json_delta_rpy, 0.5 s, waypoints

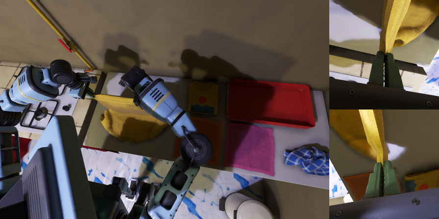R 565 -154 247, 3 -1 -100, 100 0 3, 4. L 565 142 247, 3 1 -100, -100 0 -3, 4. Base. Camera 302 -351 898, 33 16 -93, 17 -98 -11

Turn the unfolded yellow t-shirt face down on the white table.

{"right": {"position": {"x": 42.8, "y": 0.1, "z": -43.5}, "rotation": {"roll": 0.1, "pitch": 0.9, "yaw": 0.0}}, "left": {"position": {"x": 42.9, "y": 0.3, "z": -43.6}, "rotation": {"roll": 0.1, "pitch": 1.2, "yaw": 0.4}, "grip": 0.03}}
